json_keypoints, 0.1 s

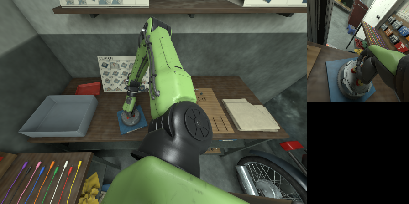R 354 -341 96, -1 1 -100, -1 100 1, 0, tips 15 40 104, 22 54 108, 6 45 70, -10 43 61. Base. Head -66 52. Camera 81 -68 690, 25 -56 -79, -91 -41 0
{"arm": {"points": [355.3, -342.4, 215.7, 354.4, -350.8, 95.6, 354.3, -330.8, 95.9], "thumb": [15.3, 40.3, 104.3], "index": [21.6, 53.7, 108.0], "middle": [6.4, 44.7, 70.2], "ring": [-10.4, 42.6, 61.1]}, "base": [0.0, 0.0, 0.000], "head": [-1.153, 0.909]}

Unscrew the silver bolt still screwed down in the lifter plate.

{"arm": {"points": [355.0, -344.0, 215.4, 354.3, -354.2, 95.3, 354.2, -330.9, 95.6], "thumb": [13.7, 34.1, 106.0], "index": [23.5, 59.5, 108.0], "middle": [6.3, 44.8, 69.4], "ring": [-10.4, 42.6, 61.2]}}
